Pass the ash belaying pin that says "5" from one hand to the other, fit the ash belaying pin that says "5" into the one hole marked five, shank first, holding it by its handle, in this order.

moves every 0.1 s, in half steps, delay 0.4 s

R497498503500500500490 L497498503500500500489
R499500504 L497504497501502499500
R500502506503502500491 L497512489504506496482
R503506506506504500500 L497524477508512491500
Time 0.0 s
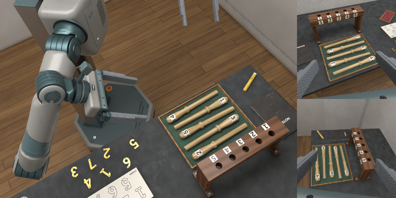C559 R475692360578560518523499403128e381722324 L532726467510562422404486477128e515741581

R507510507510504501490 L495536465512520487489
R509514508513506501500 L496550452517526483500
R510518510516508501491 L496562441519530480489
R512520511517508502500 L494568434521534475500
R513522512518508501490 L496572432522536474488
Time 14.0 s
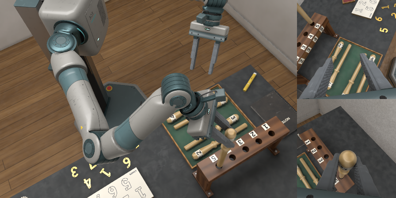C559 R542707331559579483473500404031e441712331 L527728409482582446410508543060e521717516

R497534503
R497548503
R497570503
R497592503
R497612503
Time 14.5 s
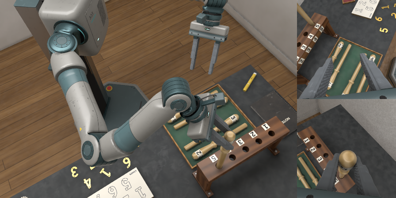C559 R542713331559579483473500404031e439714331 L527728409482582446410508543060e521717516

R497622503
R496624504
R494618503
R496602504
R497584503
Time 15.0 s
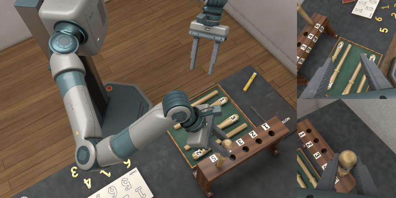C559 R542730331559579483473500404031e433721329 L527728409482582446410508543060e521717516

R497560503
R497542503
R497524503
hold
hold
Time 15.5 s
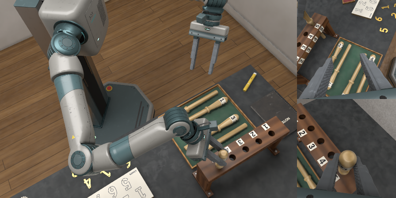C559 R542752331559579483473500404031e425730328 L527728409482582446410508543060e521717516

hold
hold
R499504504499500501531
hold
hold
hold
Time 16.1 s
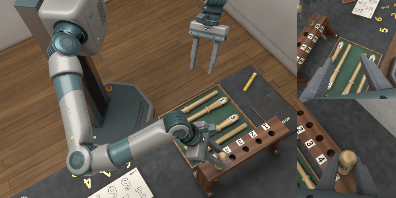C559 R542755331559579483473500404031e423732328 L527728409482582446410508543060e521717516

R494490503500500500513
R489482506
R480468506
R471452511
R461436512
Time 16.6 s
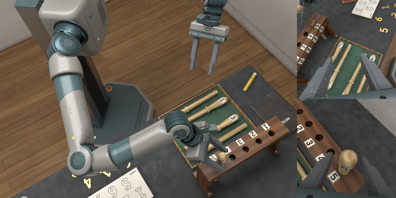C559 R542756331559579483473499404062e423732328 L527728409482582446410508543060e521717516

R452422515
R449418515
R451422517
R458434515
R466448512
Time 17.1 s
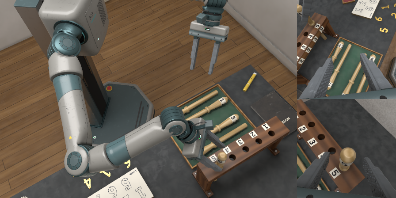C559 R538750332559579483473499404075e421729327 L527728409482582446410508543060e521717516

R478462509
R486478506
hold
hold
hold
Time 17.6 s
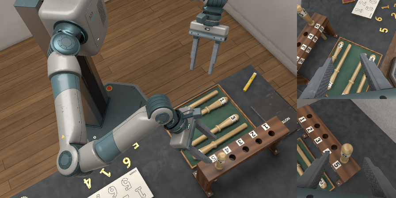C559 R529736335559579483473499404075e418723325 L527728409482582446410508543060e521717516

hold
hold
hold
hold
hold
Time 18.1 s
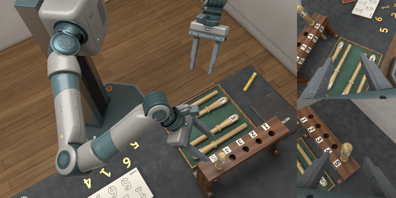C559 R528734335559579483473499404075e418722325 L527728409482582446410508543060e521717516

hold
hold
hold
hold
hold
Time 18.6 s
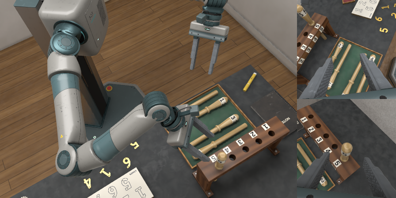C559 R528734335559579483473499404075e418722325 L527728409482582446410508543060e521717516

done
